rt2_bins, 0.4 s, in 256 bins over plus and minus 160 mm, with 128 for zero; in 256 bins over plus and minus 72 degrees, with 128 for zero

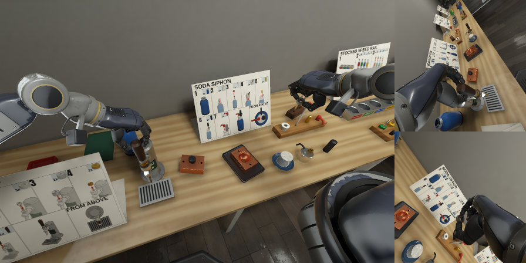R 421 -458 377, 27 -20 -94, 94 27 21, 8, tips 17 30 106, 18 62 108, 6 45 64, -10 42 58, -22 41 52. L 450 54 324, -1 1 -100, -22 98 1, 24, tips 15 -26 124, 24 -65 125, 7 -65 125, -10 -40 59, -21 -40 53. Base. Head -17 49. Camera 107 -25 725, 63 -20 -75, -30 -95 0

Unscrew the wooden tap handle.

0 128 128 128 128 128 128 242 128 128 128 128 128 128 128 128 128 128 128 128 128 128 128 128 128 128 128 128 189 230 128 128 128 128 128 128 128 128 128 128 127 127 128 127 127 128 128 128 128 128
